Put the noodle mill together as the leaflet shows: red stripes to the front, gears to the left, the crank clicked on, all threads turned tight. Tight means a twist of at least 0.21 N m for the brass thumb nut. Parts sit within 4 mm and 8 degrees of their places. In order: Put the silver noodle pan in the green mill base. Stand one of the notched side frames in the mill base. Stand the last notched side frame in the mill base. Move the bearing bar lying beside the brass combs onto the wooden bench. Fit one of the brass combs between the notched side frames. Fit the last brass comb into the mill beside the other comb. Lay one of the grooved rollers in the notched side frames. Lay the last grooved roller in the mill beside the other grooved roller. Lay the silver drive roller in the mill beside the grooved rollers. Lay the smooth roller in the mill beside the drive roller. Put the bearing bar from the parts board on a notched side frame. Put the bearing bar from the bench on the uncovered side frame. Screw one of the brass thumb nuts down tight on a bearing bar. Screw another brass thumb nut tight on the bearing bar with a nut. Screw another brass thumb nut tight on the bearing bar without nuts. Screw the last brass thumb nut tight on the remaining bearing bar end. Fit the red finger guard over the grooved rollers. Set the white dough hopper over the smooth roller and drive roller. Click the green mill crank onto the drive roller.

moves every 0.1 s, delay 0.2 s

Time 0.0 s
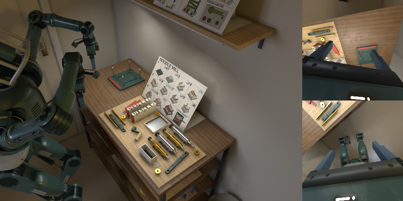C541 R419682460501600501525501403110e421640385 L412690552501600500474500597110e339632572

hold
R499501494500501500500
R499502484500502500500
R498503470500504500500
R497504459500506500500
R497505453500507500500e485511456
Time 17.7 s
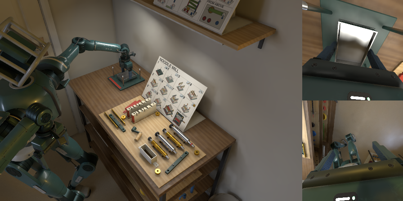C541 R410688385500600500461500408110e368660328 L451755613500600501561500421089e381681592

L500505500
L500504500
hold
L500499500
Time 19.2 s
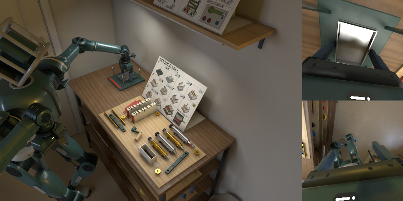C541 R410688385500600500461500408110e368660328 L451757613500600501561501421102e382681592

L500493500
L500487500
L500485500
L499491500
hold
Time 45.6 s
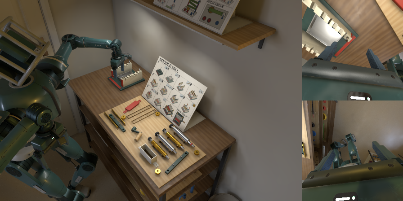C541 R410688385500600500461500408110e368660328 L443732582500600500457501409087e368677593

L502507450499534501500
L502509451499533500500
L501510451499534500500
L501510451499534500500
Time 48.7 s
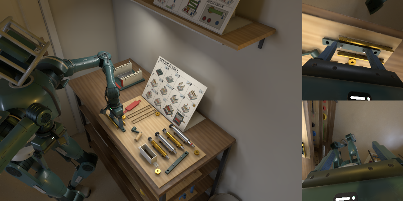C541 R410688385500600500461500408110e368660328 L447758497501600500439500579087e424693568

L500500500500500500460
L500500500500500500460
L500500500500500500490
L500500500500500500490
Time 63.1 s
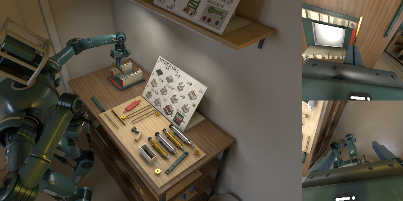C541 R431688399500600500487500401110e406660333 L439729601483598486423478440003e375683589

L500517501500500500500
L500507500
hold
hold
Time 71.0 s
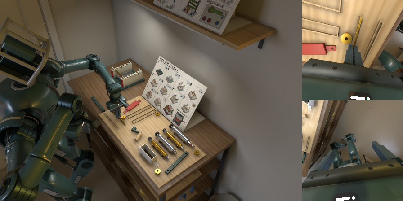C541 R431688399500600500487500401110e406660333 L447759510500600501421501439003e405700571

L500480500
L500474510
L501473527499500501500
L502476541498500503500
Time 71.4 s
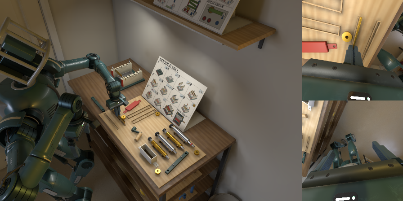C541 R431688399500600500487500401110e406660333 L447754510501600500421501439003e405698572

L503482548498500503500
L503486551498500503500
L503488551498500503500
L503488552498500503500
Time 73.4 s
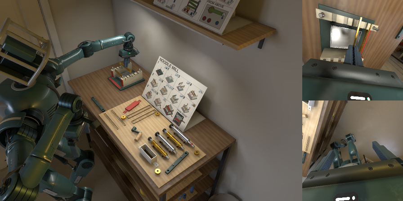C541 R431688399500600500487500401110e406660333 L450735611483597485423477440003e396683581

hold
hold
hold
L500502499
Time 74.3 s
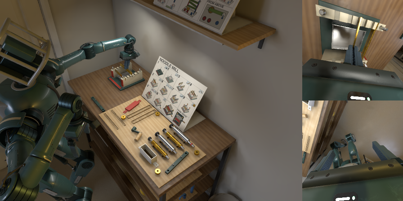C541 R431688399500600500487500401110e406660333 L451739613482597486423477440003e398685579

hold
L501502501
L502502501
L502502501
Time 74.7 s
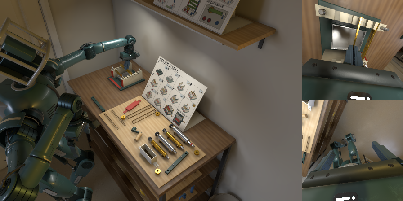C541 R431688399500600500487500401110e406660333 L451740613482597486423477440003e399685579

L502502501501500498500
L502501501502500497500
L501502501504500495500
L501503501506500492500
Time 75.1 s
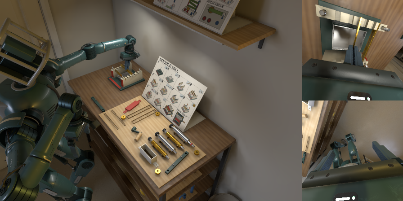C541 R431688399500600500487500401110e406660333 L451740613482597486423477440003e399685578

L500504501506500491500
L500504501505500492500
L500504500505500493500
L500505499504500494500
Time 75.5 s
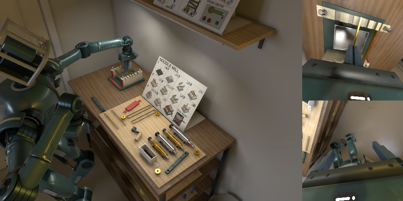C541 R431688399500600500487500401110e406660333 L451741613491599494421489439003e388686584

L500504500502500496500
L500504500
L500504499
L500503500
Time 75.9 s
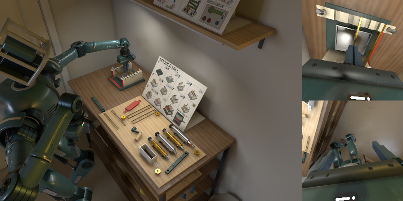C541 R431688399500600500487500401110e406660333 L451744613499600499421499439003e381687587

L500501500
hold
hold
L500501500500500500533
hold
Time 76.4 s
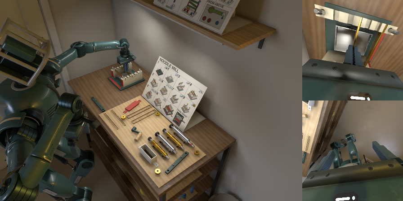C541 R431688399500600500487500401110e406660333 L451745613499600499421499439003e381687587

hold
hold
hold
hold
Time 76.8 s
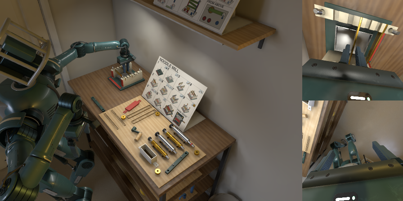C541 R431688399500600500487500401110e406660333 L451745613499600500421499439022e381687587

L500499500
L500497500
L500492500
L500485500
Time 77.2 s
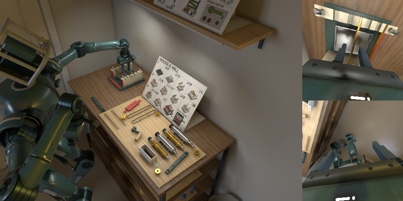C541 R431688399500600500487500401110e406660333 L451745613499600499421499439036e381687587

L501480495
L505480481500501500500
L510482467500502500500
L512487460500502500500
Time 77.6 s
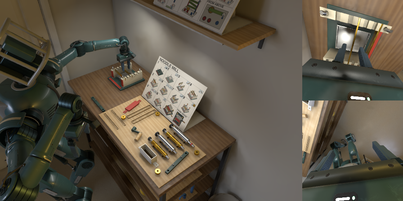C541 R431688399500600500487500401110e406660333 L451739612499600500421499439036e380685587

L512492458500502500500
L513499457500503500500
L513505457
L512511458500502500500
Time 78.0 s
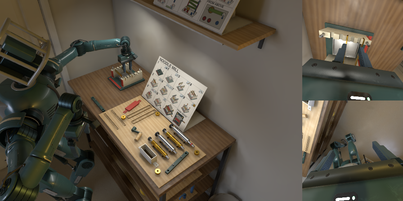C541 R431688399500600500487500401110e406660333 L456733596500600500419500441036e382685587

L512514459500503500500
L512516459499503500500e516504492
L511515462499503500500
L507514474
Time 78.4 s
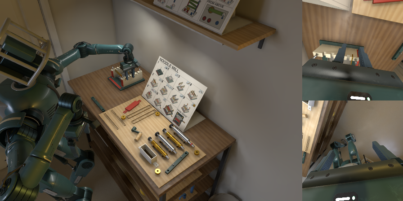C541 R431688399500600500487500401110e406660333 L463738575500600501416500445036e389687584

L504512485
L502506494
hold
L500500500
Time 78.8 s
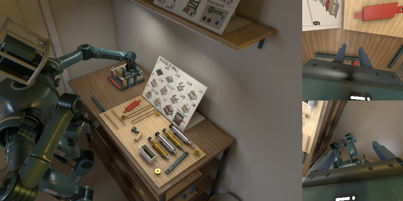C541 R431688399500600500487500401110e406660333 L466743565500600500415500447036e393689582

hold
B500500499
B503495493
B509488481
B516480469
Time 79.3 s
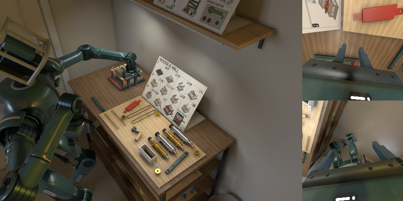C541 R431688399500600500487500401110e405660332 L466744564500600500415500447036e394689581

B520474460
B523469455
B523468453
B522469454
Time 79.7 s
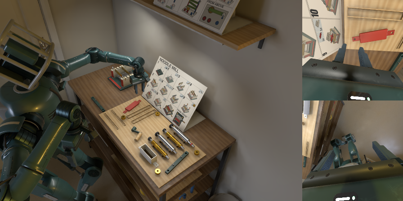C541 R433688386500600500479500402110e402660322 L482744547500600500411500454036e410689571

B520473459
B516479467
B511486478
B505493490
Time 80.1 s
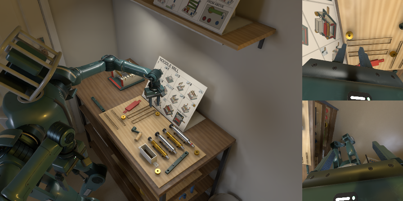C541 R434688362500600501465501406110e394660304 L504744516500600500406500467036e437689549

hold
hold
hold
hold
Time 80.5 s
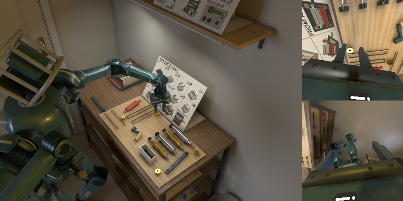C541 R433688355500600500461501408110e391660298 L510744506500600500404500471036e444689542

hold
hold
L504501491500498500500
L508502481500495500500
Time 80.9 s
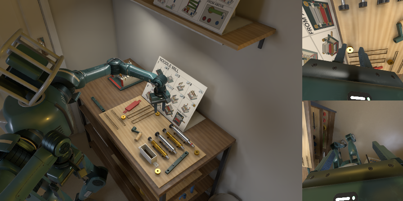C541 R433688356500600500462500408110e391660299 L510744506500600500404500471036e444689542

L513503470500493500500
L517503463500491500500
L519504459500490500500
L518504459500490499500
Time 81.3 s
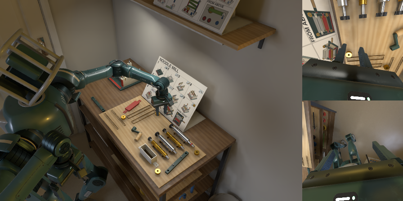C541 R433688356500600500462500408110e391660299 L514744499500600500406500465036e449690537

L518504458500490499500
L518504459500490500500
L518504459500490500500
L517505461501490499500
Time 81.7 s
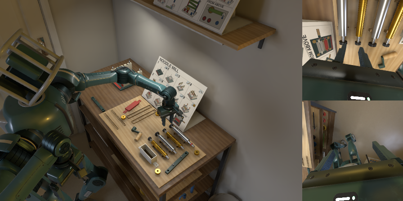C541 R433688356500600500462500408110e391660299 L522746480500600500413500451036e459692521

L512507472500493499500
L507509485
L503507495500499500500
hold
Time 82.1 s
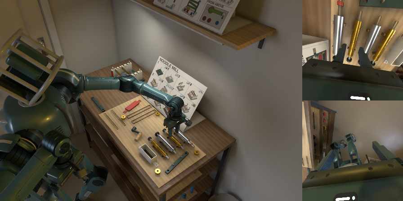C541 R433688356500600500462500408110e391660299 L529748464500600500421500439036e466692504

hold
hold
L500505501
L500510501
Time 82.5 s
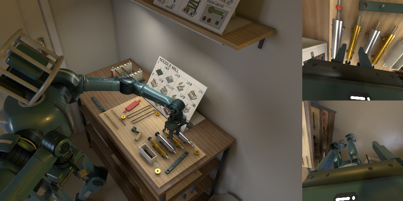C541 R433688356500600500462500408110e391660299 L530750463500600500421500439036e466693502

L500513501
L500513500
L500510500
L500506500
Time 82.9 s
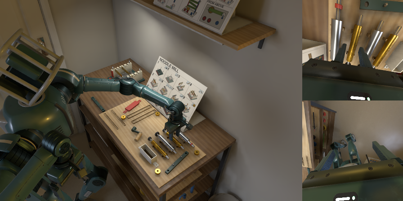C541 R433688356500600500462500408110e391660299 L530754464500600500421500439036e466694502

hold
hold
hold
L500500500500500500464
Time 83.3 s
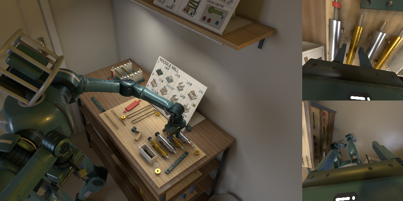C541 R433688356500600500462500408110e391660299 L530757463500600500421500439036e466696501

hold
hold
hold
hold
hold
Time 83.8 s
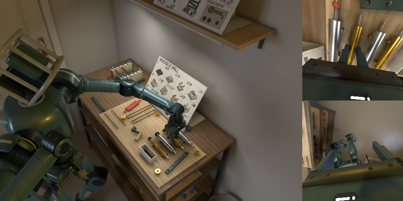C541 R433688356500600500462500408110e391660299 L530757463500600500421500439022e466696501

L500499501
L500496501
L500489500
L500479500
L495476508500500499500
L487477523501500498500
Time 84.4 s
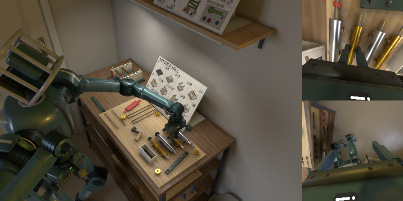C541 R433688356500600500462500408110e391660299 L530755464500600500421500439021e466695502

L481484536502500498500
L477493543502500498500
L475498545502500497500
L475498545502500497500
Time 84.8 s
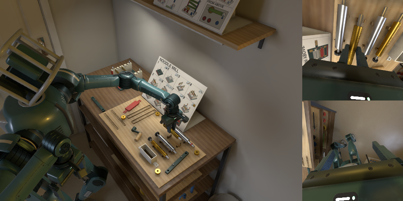C541 R433688356500600500462500408110e391660299 L525746473503600502421503439021e462692515

L475496545503500497500
L475495546503500497500
L475494546502500497500
L476494545502500497500
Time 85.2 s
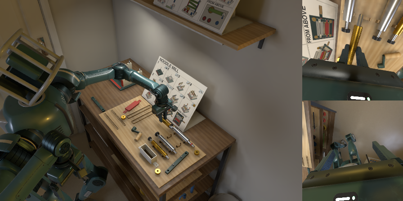C541 R433688356500600500462500408110e391660299 L512745495509599507421511439021e446690540

L476494545503500497500
L475494545503500497500
L475494545502500497500
L476493545502500497500
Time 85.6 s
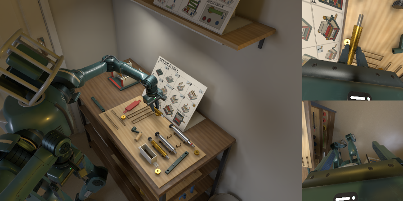C541 R433688356500600500462500408110e391660299 L503743512513599510422516440021e434688550

L476493545503500497500
L476494545503500497500
L475494545503500497500
L475494545502500497500
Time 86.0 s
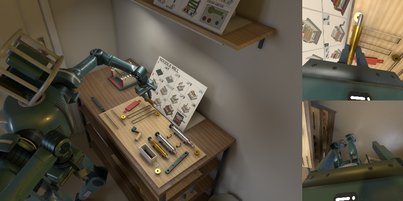C541 R433688356500600500462500408110e391660299 L491741532518598513423522440021e415682560

L475493545502500497500
L476493545503500497500e462488502
L476494544503499497500e463491500
L476493544503499497500e464491498
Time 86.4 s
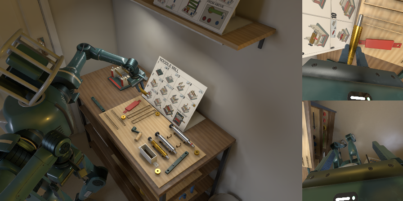C541 R433688356500600500462500408110e391660299 L480738552523596516424528441021e396676563

L475493545503500497500e467490496
L475494545503500497500e469492495
L476494545503500497500e473495495
L476494546503500497500
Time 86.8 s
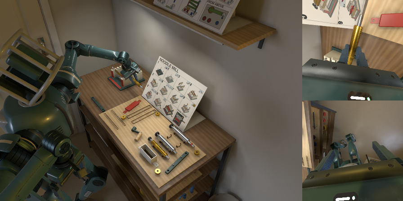C541 R433688356500600500462500408110e391660299 L469736572527594521426534442021e380671562

L476495545502500497500
L475495545502499496500
L476496545503499496500
L476500544503500497500e487507496
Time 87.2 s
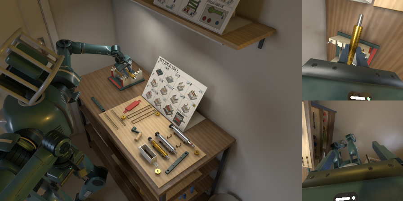C541 R433688356500600500462500408110e391659299 L458734592531592524427539444021e369669560

L482507533503500498500e493507498
L491514516e499504500
L498513503
L500506499
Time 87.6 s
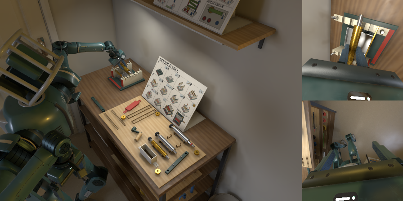C541 R433688356500600500462500408110e391660299 L447736611536589528430545445021e364672558

hold
hold
hold
L500500500
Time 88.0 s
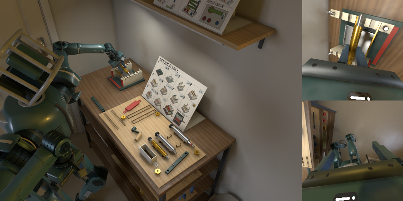C541 R433688356500600500462500408110e391660299 L447738611536589528430545445021e365672559

L499503499
L499505499500501499500
L499504499
L499504500500500500500
L500505500
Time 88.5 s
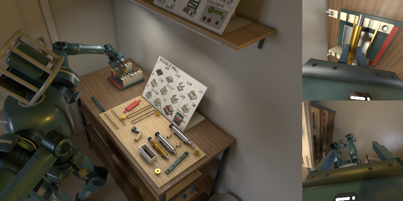C541 R433688356500600500462500408110e391660299 L447740611536589527429546446021e364672558

L500505500
L500504499
L500504499
L500504499
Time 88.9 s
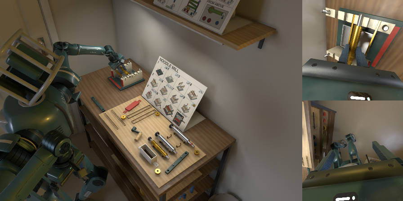C541 R433688356500600500462500408110e391660299 L447743611536589527429545446021e365672559

L500503500
hold
hold
L500500500500500500510
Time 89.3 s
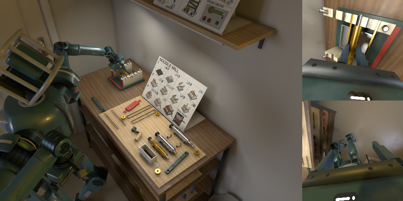C541 R433688356500600500462500408110e391660299 L447744611536589528429546446021e366672559

L500500500500500500505
hold
L498496498
L496490497
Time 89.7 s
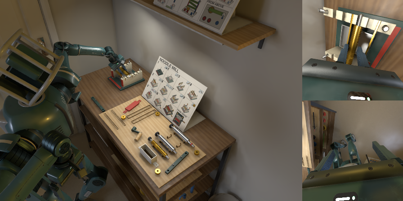C541 R433688356500600500462500408110e391660299 L447744611536589528429546446026e366672559

L497482498
L500477497
L506477484499500501500e496496498
L511478469498500502500e499495499
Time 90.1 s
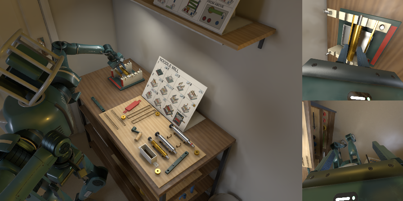C541 R433688356500600500462500408110e391660299 L446738610536589528429546446026e363671558

L516485458498500503500e502494500
L517495453497500504500
L519501451497500503500
L518504451498500503500
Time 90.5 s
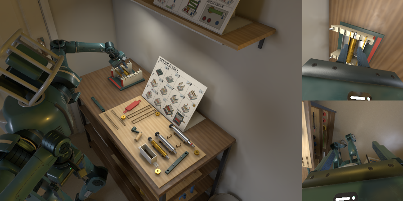C541 R433688356500600500462500408110e391660299 L452731595533591525428542445026e363668557

L518505451497500503500
L518506452497500503500e521507507
L518507451497501504500
L518506452497500504500
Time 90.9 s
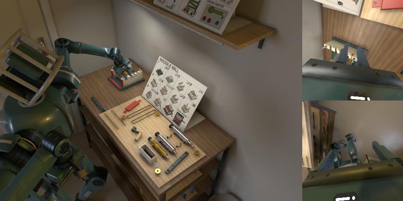C541 R433688356500600500462500408110e391660299 L461733571528594522426535443026e372668560

L518506451497500503500
L519506451497500503500
L518506452498500503500
L518506452498500503500
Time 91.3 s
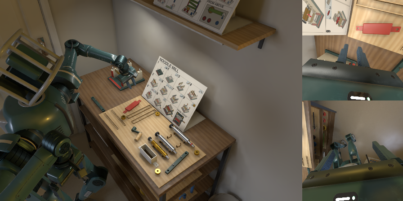C541 R433688356500600500462500408110e391660299 L468735552524595518425530442026e382671563

L518506451497500503500
L518506451497500503500
L518506452497500503500
L518507452497500503500
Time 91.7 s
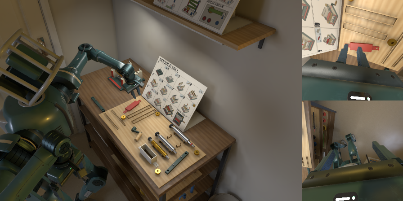C541 R433688356500600500462500408110e391660299 L477738530519597515423524440026e401677563

L518506452498501503500e547515482
L518505452498501503500
L519505451497500503500
L518507451497500504500
